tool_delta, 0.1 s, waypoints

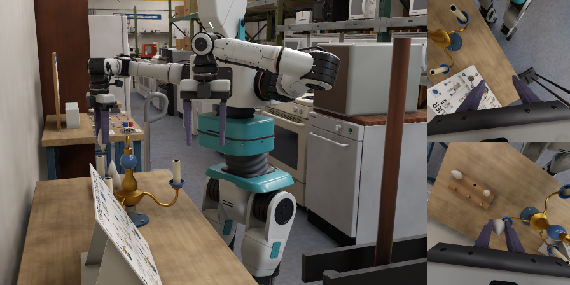R -399 347 1595, 0 100 1, 65 0 -76, 33. L -22 268 1210, 0 100 0, 99 0 -10, 78. Base. Camera 597, 0 22 98, 100 0 0

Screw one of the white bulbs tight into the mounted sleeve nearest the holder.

R471534480500499463492 L500500500500500500500 B500500500
